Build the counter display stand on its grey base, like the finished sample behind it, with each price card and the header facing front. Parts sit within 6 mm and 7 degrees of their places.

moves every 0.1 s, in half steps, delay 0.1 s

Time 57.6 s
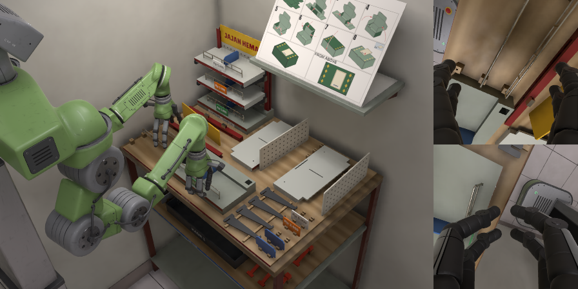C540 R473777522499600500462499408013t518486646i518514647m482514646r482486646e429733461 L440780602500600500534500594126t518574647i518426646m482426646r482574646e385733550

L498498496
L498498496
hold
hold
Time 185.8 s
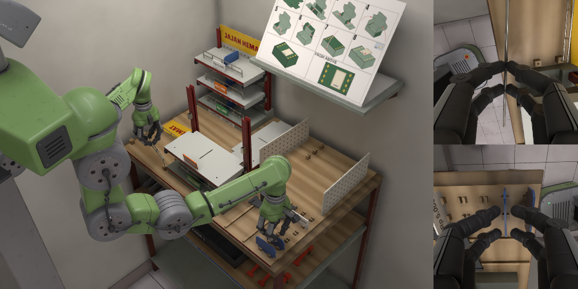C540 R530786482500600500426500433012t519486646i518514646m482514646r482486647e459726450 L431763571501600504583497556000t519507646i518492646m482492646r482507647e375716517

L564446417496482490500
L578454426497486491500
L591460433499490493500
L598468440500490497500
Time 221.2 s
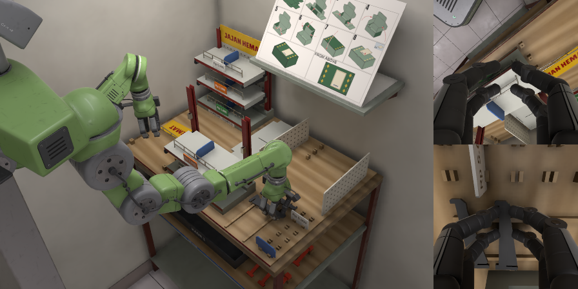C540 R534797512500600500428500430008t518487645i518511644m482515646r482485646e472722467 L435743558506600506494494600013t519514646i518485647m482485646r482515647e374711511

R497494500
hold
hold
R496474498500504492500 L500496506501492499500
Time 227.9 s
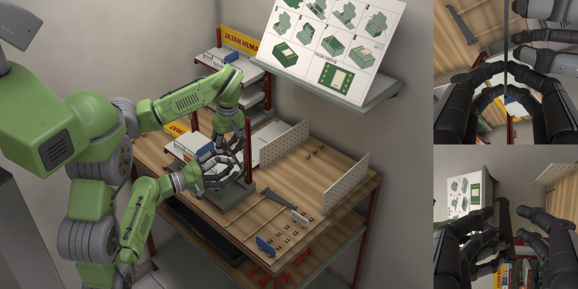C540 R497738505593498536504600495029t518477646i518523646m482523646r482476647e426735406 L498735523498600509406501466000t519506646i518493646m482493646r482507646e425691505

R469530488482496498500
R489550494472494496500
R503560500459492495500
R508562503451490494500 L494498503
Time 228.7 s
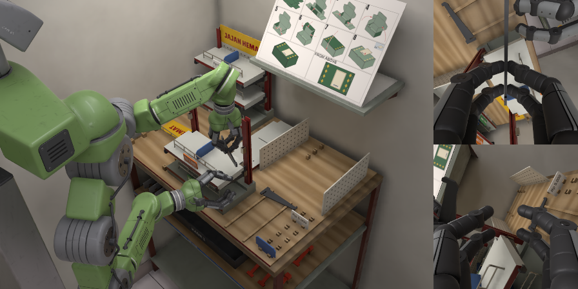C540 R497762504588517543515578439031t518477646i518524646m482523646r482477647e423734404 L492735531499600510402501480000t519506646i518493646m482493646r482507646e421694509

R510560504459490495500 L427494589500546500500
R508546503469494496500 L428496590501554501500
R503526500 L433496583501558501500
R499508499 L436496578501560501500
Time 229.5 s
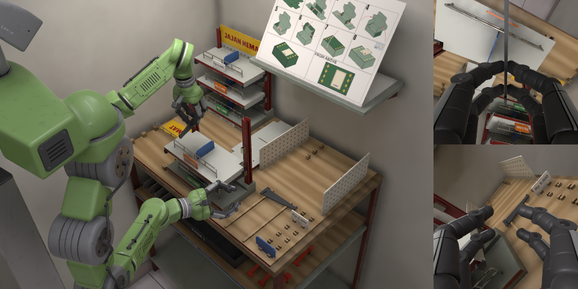C540 R499770505587523543519565426031t518477646i518524646m482523646r482477647e422735407 L465734566507599508417501556000t519506646i518493646m482493646r482507646e400698523

Re501500501 L434504590501544501500e465484536
L447514581501534501500e474492533
L470530559501522501500e489508527
L493534537501514501500
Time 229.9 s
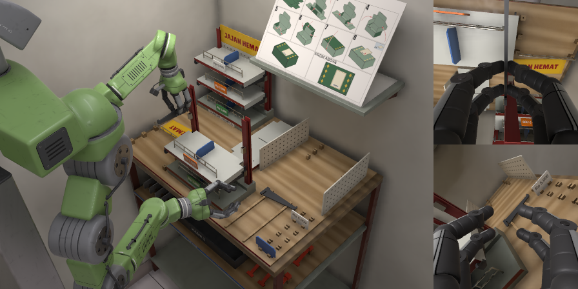C540 R498770505587523543519565426031t518477646i518524646m482523646r482477647e422735407 L456737581508599507431501572000t519506646i518493646m482493646r482507646e394697530

L504526516
hold
hold
hold
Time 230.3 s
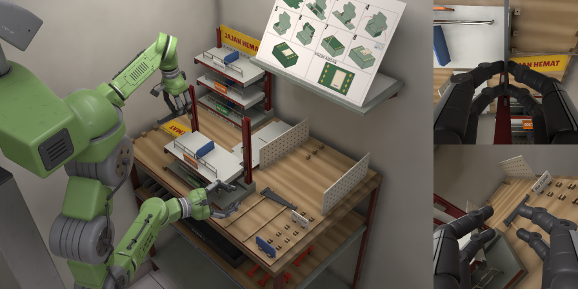C540 R499770505587523543519565426031t518477646i518524646m482523646r482477647e422735407 L457741583507600507433500574000t519506646i518493646m482493646r482507646e395698531

hold
hold
L501502501500502500500
L504502502
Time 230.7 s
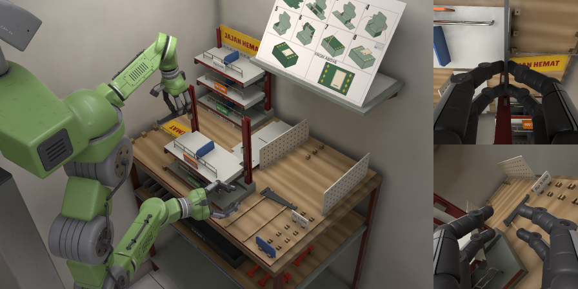C540 R498770505587523543519565426031t518477646i518524646m482523646r482477647e422735407 L457741583507599507433500574000t519506646i518493646m482493646r482507646e395698531

L503502500500502500500
hold
hold
hold
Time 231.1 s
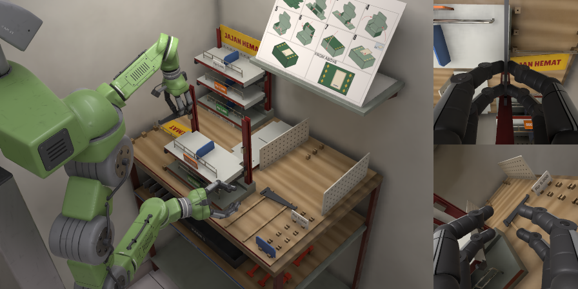C540 R499770505587523543519565426031t518477646i518524646m482523646r482477647e422735407 L458741583507600507434500575000t519506646i518493646m482493646r482507646e395698531

L497498500
hold
L500498500
hold
hold
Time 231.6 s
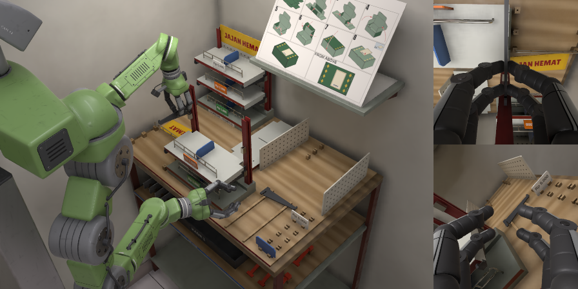C540 R498770505587523543519565426031t518477646i518524646m482523646r482477647e422735407 L458741584507600507434500575000t519506646i518493646m482493646r482507646e396698531

hold
L499500499
L500502500499500501500
L500506500
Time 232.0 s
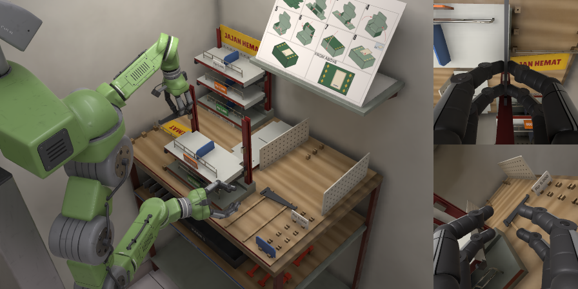C540 R498770505587523543519565426031t518477646i518524646m482523646r482477647e422735407 L458741583507600506434500575000t519506646i518493646m482493646r482507646e396698532

L497512500
L497526500
L499534499
L499526499
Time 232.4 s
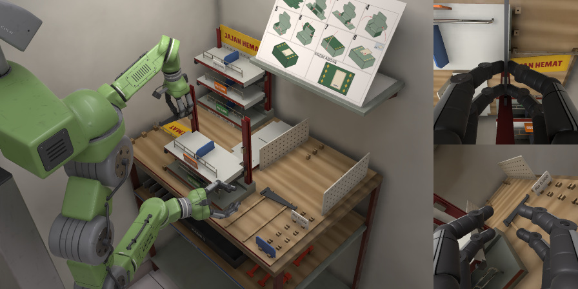C540 R498770505587523543519565426031t518477646i518524646m482523646r482477647e422735407 L458747584506600506434500575000t519506646i518493646m482493646r482507646e396700532

hold
hold
L497504500
R500496503t500502500i500498500m500498500r500503500 Lt499481489i500529482m500526484r500473484
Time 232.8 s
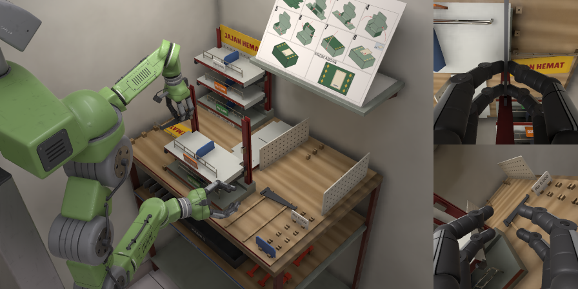C540 R498770505587523543519565426031t518477646i518524646m482523646r482477647e422735407 L458747583507600506434500575000t519506646i518493646m482493646r482507646e396701532

R504482518493496498500t500504500i500496500m500496500r500505500 Lt500493497i500511496m500510496r500490496
R506464538487494495500i500496500r500505500 L497502500t500501500i500499500m500499500r500501500
R508442567485492495500t500504500i500496500m500496500r500505500 Lt500501500i500499500
R506428588482492498500t500504500i500496500m500496500 Lt500501500i500498500m500499500r500501500
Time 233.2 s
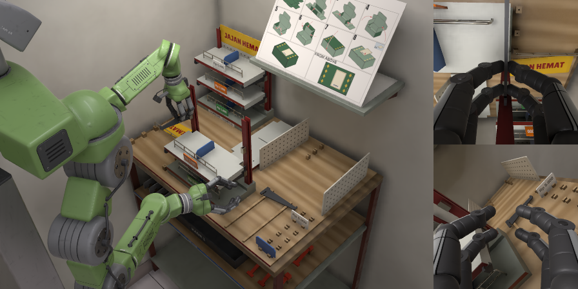C540 R499766510587524544522560423024t518481646i518520646m482520646r482481647e423735412 L458747584507600506434500575001t519508647i518491647m482492646r482508646e396701532

R497424599476490501500t500502500i500496499m500496499r500505499 Lt500502500m500498500r500502500
R486434601472490502500t500510496i500484494m500484494r500516493 Lt500506500i500495500m500495500r500505500
R483460607465486503500t500501500i500498500m500499500r500502500 L497498497t500512500i500489500m500487500r500512500
R486486613459484506500t500507498i500490497m500491497r500510497 L497494497t500513500i500487499m500487500r500513500
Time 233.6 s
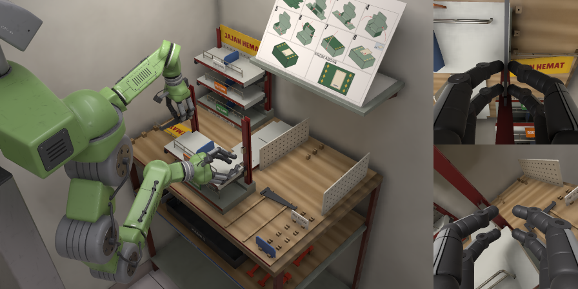C540 R499752534583534544528543414005t518488644i518509643m482509643r482492643e429734431 L458748584507600506434500575012t519514647i518486647m482486646r482514646e396701531

R501508617459482506500t500496502i500507503m500507503r500492503 L496480496i500490500
R522520617463482505500i500505502 L494466494
R551532603466482502500t500495502r500492503 L493462493
R571540584466480499500 L494468494
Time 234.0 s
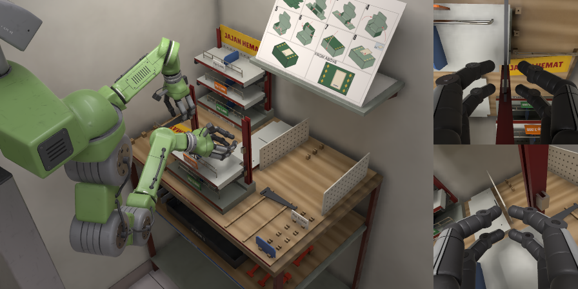C540 R503756558577549542538519409014t518485646i518515646m482515646r482486646e436730456 L457742583507600506434500575031t519523647i518477647m482477646r482523646e395699531

R595546556465476492500m500501501 L497488497
R605548532465474486500 L501506499
R593546519472480488500 L501512499501500501500
R567536516485488493500 L500502497
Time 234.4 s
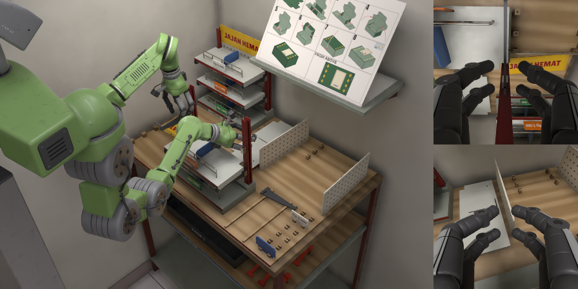C540 R522766568574553541552495415015t518484647i518515646m482516647r482484647e445726470 L458742583506600506434499575031t519524647i518477647m482477646r482523646e395699531

R535522508493494496500
hold
hold
R497498497
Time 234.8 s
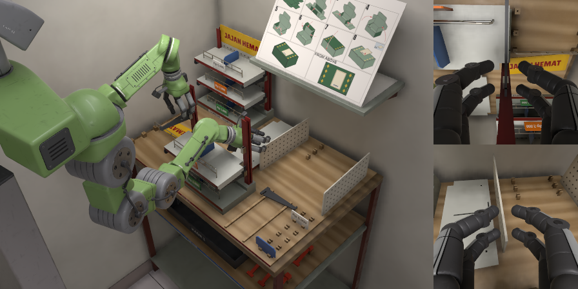C540 R527769569574554541554491416015t518484647i518515646m482516647r482484647e448726473 L458742583506600507434499575031t519524647i518477647m482477646r482523646e395699531

R501500501
R514512509
R526522519
R532528525
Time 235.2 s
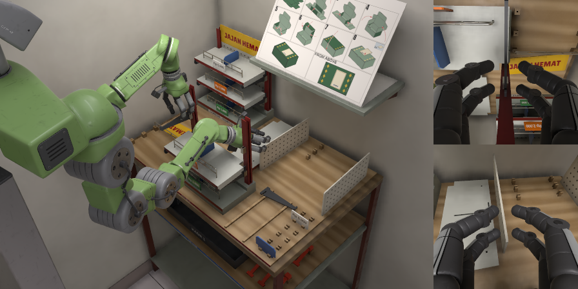C540 R529770570574553541554491416015t518484647i518515646m482516647r482484647e450725476 L457742583506600507434499575031t519524647i518477647m482477646r482523646e396699531

R532526528
R532526525
R532526525
R531526523501500501500
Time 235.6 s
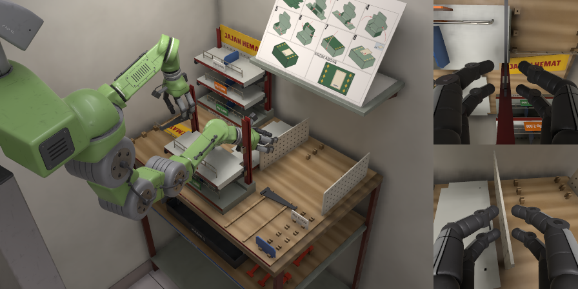C540 R536776576574553541554491416015t518484647i518515646m482516647r482484647e456722485 L458742583506600507434499575031t519524647i518477647m482477646r482523646e395699531

R528522523
R518512513
R506504503
hold
